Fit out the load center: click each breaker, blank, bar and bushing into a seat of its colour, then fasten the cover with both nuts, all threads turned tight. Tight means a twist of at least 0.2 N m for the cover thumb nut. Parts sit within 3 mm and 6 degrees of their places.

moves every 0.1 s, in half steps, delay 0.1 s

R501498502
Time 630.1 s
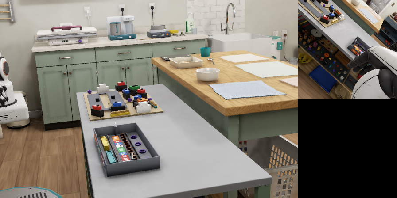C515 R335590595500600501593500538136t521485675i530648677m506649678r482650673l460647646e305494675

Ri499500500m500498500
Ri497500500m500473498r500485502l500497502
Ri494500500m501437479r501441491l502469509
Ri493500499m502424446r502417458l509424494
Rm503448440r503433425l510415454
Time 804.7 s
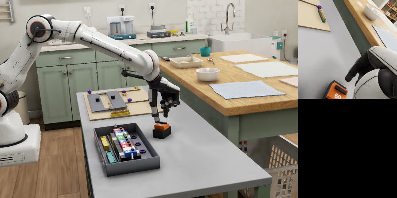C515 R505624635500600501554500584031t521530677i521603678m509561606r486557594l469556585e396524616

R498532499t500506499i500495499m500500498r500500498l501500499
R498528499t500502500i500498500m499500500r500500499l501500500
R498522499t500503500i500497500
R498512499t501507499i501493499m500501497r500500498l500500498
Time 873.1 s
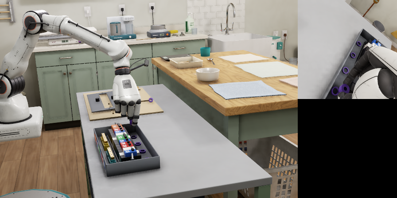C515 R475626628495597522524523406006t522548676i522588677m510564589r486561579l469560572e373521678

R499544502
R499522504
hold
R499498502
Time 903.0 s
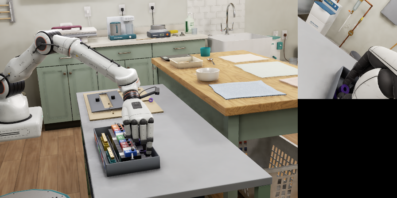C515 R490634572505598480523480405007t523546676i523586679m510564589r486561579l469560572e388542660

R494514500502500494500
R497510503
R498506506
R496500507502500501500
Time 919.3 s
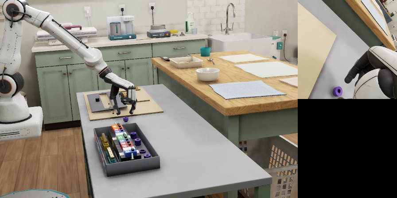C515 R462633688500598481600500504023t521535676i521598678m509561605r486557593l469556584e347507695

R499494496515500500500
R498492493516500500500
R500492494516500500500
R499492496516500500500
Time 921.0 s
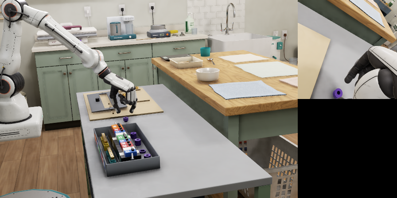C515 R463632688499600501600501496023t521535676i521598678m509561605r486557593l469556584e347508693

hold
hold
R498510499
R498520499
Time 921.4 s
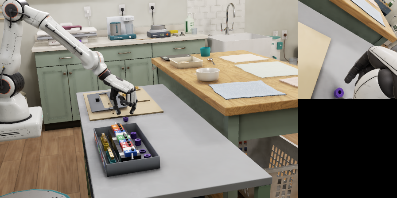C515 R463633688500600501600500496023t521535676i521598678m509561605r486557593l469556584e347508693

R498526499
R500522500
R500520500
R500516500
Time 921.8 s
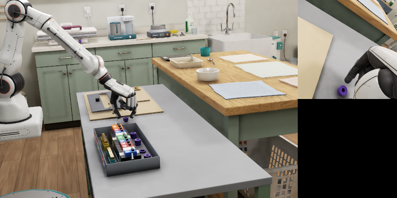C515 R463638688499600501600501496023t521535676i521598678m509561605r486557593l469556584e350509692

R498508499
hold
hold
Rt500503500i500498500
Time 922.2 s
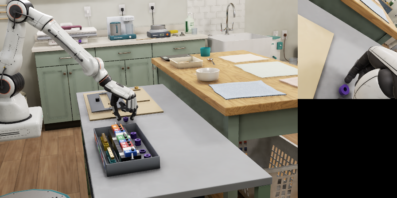C515 R463640687499600501600501496023t521535676i521598678m509561605r486557593l469556584e352509692

Rt500505500i500496500
Ri500496500
Rt500504500i500495500
Rt500503500i500495500
Rt500503500i500495500
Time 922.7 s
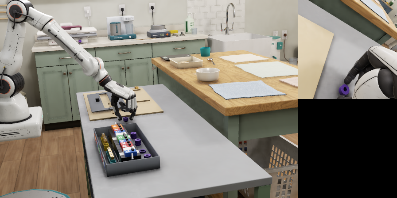C515 R463640688499600501600501496016t521540676i522594678m509561605r486557593l469556584e352509692

Rt500503500i500495500
Rt500503500i500495500
Rt500503500i501495500
Rt500504500i501495500
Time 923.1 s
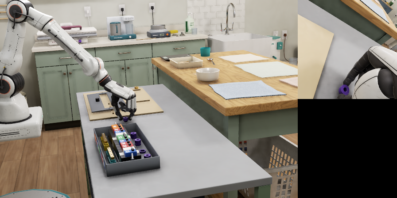C515 R463640688499600501600501496009t522544676i522587678m509561606r486557593l469556584e352509692

Rt500502499i500496499m500500499
Rt501508498i501492497m500500496r500500497l501500497
Rt501513496i502487495m500499495r500500496l501501496
Rt501515496i502487496m500500495r500500496
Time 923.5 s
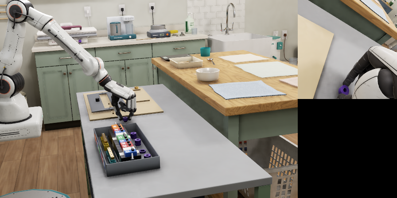C515 R463640687499600501600501496007t522544676i522585678m509562604r486557593l470556584e352509692

Rt501515496i502487496m500500495r500500496l501501496
Rm500500495r500500496
Rm500500496r500501496l501501497
Rm500500496r500501496l500501497
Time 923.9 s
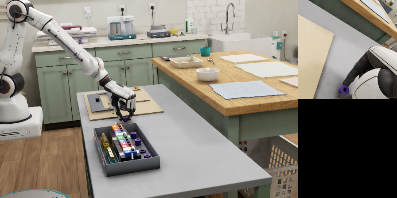C515 R463640688499600501600501496006t522546676i523585678m509562597r486557587l470557578e352509692

Rm500500496r499501496l500501497
R498494499m500500496r499501496l500501497
R500474494500502500500m500501496r499501497l500501497
R502452484500506500500
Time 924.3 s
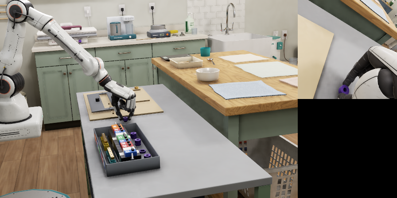C515 R463640688499600501600501496006t522546676i523585678m510562592r486558582l470558574e352509692

R509440459499514502500m500502498r500502498
R515442429501524504500
R522448404502532507500
R525454385500540506500
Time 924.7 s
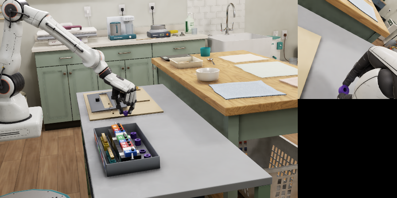C515 R465629679498600501599502485007t522546676i523585678m510564589r486560580l469559572e347508692

R525460378500546508500
R525464378500548508500
R528468375502550509500
R528476375502552509500
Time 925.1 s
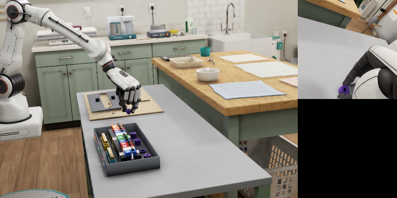C515 R470620654494600505589508454007t522546676i523585678m510564589r486560580l469559572e353510687

R526484372500552506500
R525490370500552506500
R524494374502550507500
R526496374503548505500
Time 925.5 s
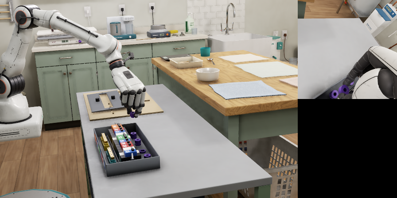C515 R476616627491599512564515425007t522546676i523585678m510564589r486560580l469559572e366516678

R525498376503544503500
R522500380503540503500
R520520398501532502500
R516546419501526502500
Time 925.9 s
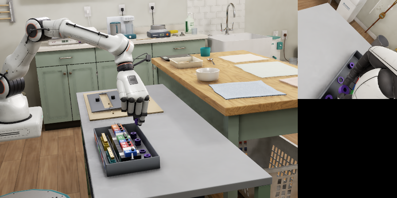C515 R482615601493598520535521409007t522546676i523585678m510564589r486560580l469559572e380531665

R509566453500514500500
R501570482
R498560499
R499544504
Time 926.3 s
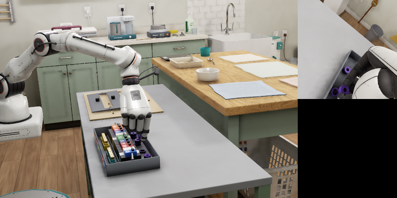C515 R485628589494597522524523406007t522546676i523585678m510564589r486560580l469559572e388543657

R499524504
R499508502t503514496r499501499
hold
R498498501
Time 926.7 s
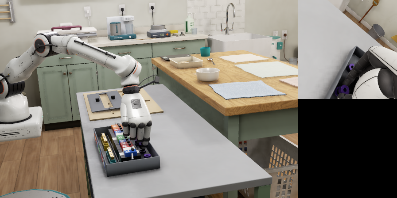C515 R485634589495598521524522405007t522546676i523585678m510564589r486560580l469559572e388544657

hold
hold
R497502503
R495510503
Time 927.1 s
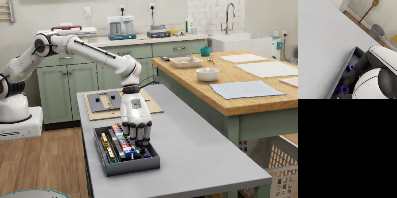C515 R485634589495598521524521405007t523546676i523585678m510564589r485561579l469559572e388544657

R497512503
R498510501t500514496
R499504498
R499500496
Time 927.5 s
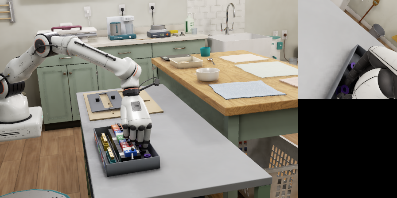C515 R485637589495598521524522405007t523546676i523585678m510564589r485561579l469559572e388544657

R498498499490502497500
R496496507479502494500
R494498513473500493500
R494502513473500493500
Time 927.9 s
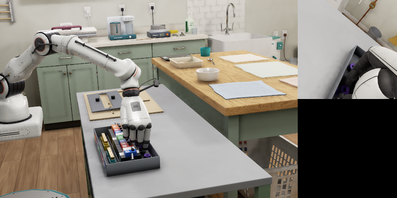C515 R485637589497599514524514404007t522546676i523584678m510564589r485561579l469559572e387541659

R497502512483500495500
hold
hold
hold
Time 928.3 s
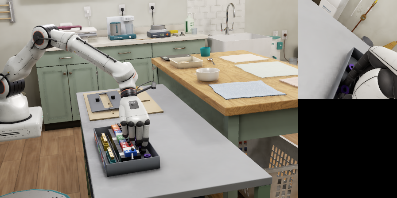C515 R485638590501600501524501403007t522546676i523584678m510564589r485561579l469559572e385537664

hold
hold
hold
R497496503
hold
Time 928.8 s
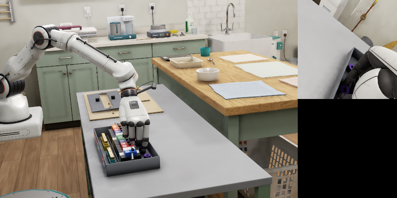C515 R485638590500600502524501403007t522546676i523585678m510564589r485561579l469559572e385537664

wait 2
Rt501508498i501492498
Rt500501500i500499500l500500501
Rt500499500i500501500l500500501
Rt500498500i500501500l501500500
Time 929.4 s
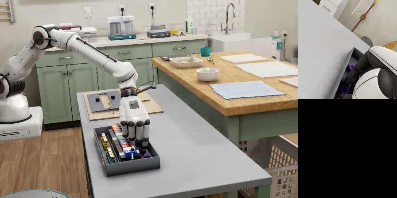C515 R485638590500600501524501403008t522545676i522586678m510564589r485561579l469559572e385537664

Rt500498500i500501500l501500500
Rt500497500i500502500
Rt500492500i499510499m500500503r500499502l500499502
Rt499493500i499510499m499501506r501497509l501497507
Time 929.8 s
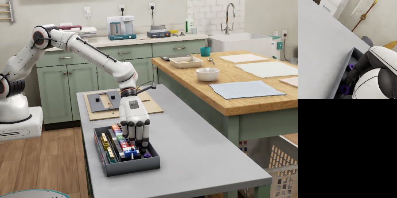C515 R485638590500600502524501403012t522543676i522588679m510564589r485561579l469559572e385537664

Ri499507500m499499506r500499507l501498505
Rm500498510r500499504l501498507
Rm500498508r500500503l501499506
Rm500501505
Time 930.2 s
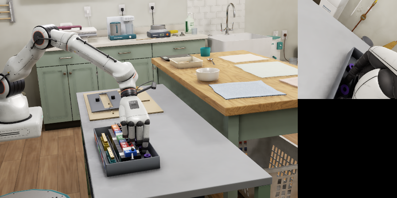C515 R485638590500600502524501403023t522536676i521598678m509563595r486559587l469557578e385537664

Rm500500503r500500503
Rm500500503r500500503
Rr500500503
R498488501m500500502r500499502
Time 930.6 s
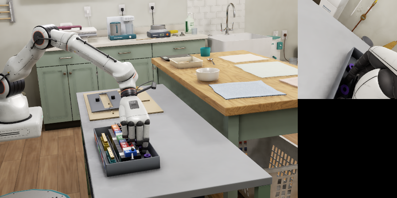C515 R485638590500600502524501403023t521536676i521598678m509562604r486558591l470556584e385537664

R498468501r500499502
R498444499
R499424498
R500418485500498500500l500500501
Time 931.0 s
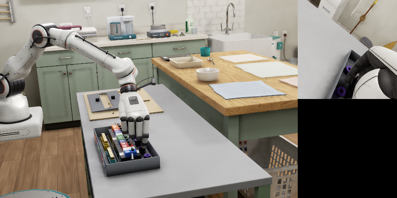C515 R485632590501600501524501403023t521536676i521598678m509562605r486557593l470556584e384535665

R507426460
R510450441499498502500
R511478437499496502500
R510494441498496499500
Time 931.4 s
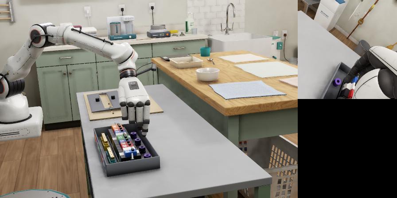C515 R486617583500600501525501403023t521536676i521598678m509562605r486557594l469556585e384536662

R507498452
R504498470
R502496486
hold
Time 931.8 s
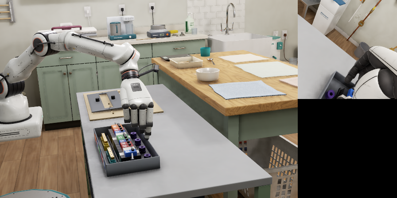C515 R488617572500600501527501404023t521536676i521598678m509562605r486557594l469556585e387543656

hold
hold
Rt517508501i500511501m499501503r500500501
Rt553532490i499546497m498508537r500498519l501499505
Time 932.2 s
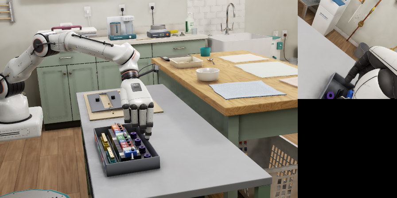C515 R489617572500600500527500404023t521536676i521598678m509562605r486557594l469556585e387544656

Rt570559469i505578480m495564572r495532565l496508538
R498498501t551578447i513582463m499640542r489604568l484554562
Rt503581438i508548470m504639497r490645516l469605534
Rt482554457i509519485m499582466r495601482l478604494
